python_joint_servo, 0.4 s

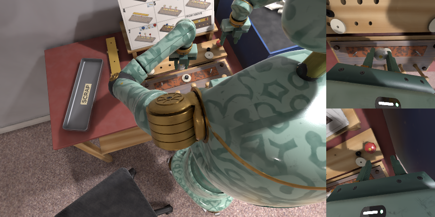R joints 102 21 -129 87 -97 63 -130, 497 -140 91, 1 0 -100, -10 -99 0, 54. L joints 52 27 -64 105 100 -128 101, 414 111 93, -1 1 -100, -18 -98 0, 33. Torso joints 368. Base. Camera -84 284 865, 38 -6 -92, -22 -98 -3
right.servo_j([1.786, 0.364, -2.258, 1.519, -1.696, 1.092, -2.270])
right.gripper.move(0.054)
left.servo_j([0.916, 0.471, -1.115, 1.837, 1.741, -2.229, 1.762])
left.gripper.move(0.033)
torso.move(0.368)
base.move(0.000, 0.000, 0.000)

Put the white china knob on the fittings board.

right.servo_j([1.784, 0.363, -2.258, 1.519, -1.696, 1.091, -2.270])
left.servo_j([0.938, 0.487, -0.980, 1.586, 1.692, -2.170, 1.440])
left.gripper.move(0.000)
